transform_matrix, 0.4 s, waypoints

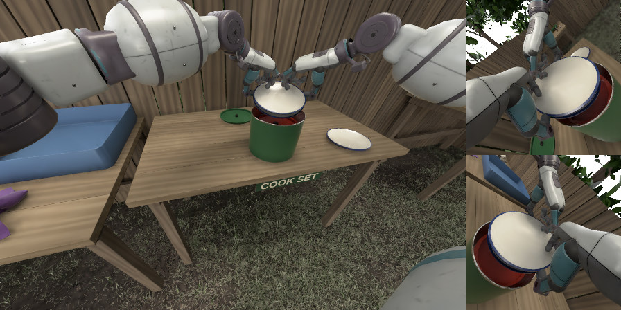R 689 -547 242, 37 -12 -92, 80 54 25, 32, tips 24 22 136, 24 94 138, 9 54 93. L 759 -426 246, 31 -24 -92, 5 97 -24, 31, tips 24 -22 136, 24 -94 137, 9 -54 93. Base. Head -28 39. Camera 255 -40 435, 68 -36 -63, -47 -88 0
right matrix: -0.469 0.804 0.366 0.689 0.835 0.539 -0.115 -0.547 -0.289 0.251 -0.924 0.242; gripper: 0.032; thumb: 0.024 0.022 0.136; index: 0.024 0.094 0.138; middle: 0.009 0.054 0.093
left matrix: -0.951 0.051 0.306 0.759 -0.027 0.969 -0.245 -0.426 -0.309 -0.241 -0.920 0.246; gripper: 0.031; thumb: 0.024 -0.022 0.136; index: 0.024 -0.094 0.137; middle: 0.009 -0.054 0.093
base: 0.000 0.000 0.000
head: -0.490 0.684

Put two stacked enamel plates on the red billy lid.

right matrix: -0.409 0.767 0.494 0.680 0.809 0.556 -0.193 -0.544 -0.423 0.320 -0.848 0.222; gripper: 0.016; thumb: 0.027 0.028 0.134; index: 0.023 0.094 0.138
left matrix: -0.897 0.085 0.433 0.746 -0.063 0.947 -0.316 -0.431 -0.437 -0.311 -0.844 0.226; gripper: 0.017; thumb: 0.026 -0.028 0.134
head: -0.488 0.684
